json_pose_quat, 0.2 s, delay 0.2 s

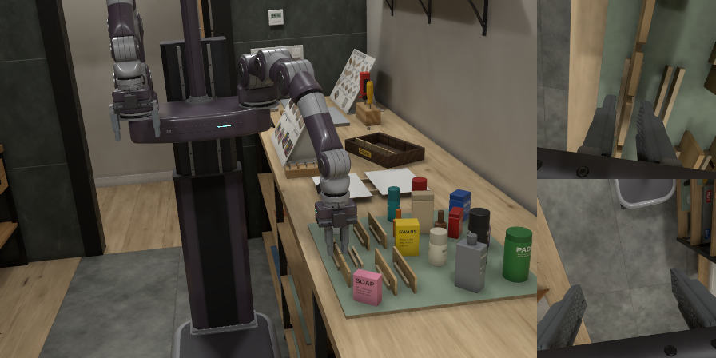R 308 -166 316, 0 0 -100, 0 100 0, 94. L 577 312 45, 0 1 -100, 2 100 1, 26. Base. Camera 1832 34 705, -94 9 -34, 12 99 -7
{"right": {"position": [0.308, -0.166, 0.316], "rotation": [0.001, 0.000, -1.000, 0.000], "gripper": 0.094}, "left": {"position": [0.577, 0.312, 0.045], "rotation": [0.002, -0.009, -1.000, -0.003], "gripper": 0.026}, "base": [0.000, 0.000, 0.000]}

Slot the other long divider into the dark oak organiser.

{"right": {"rotation": [0.000, 0.000, -1.000, 0.000]}, "left": {"position": [0.578, 0.312, 0.045], "gripper": 0.000}, "base": [0.000, 0.000, -0.001]}
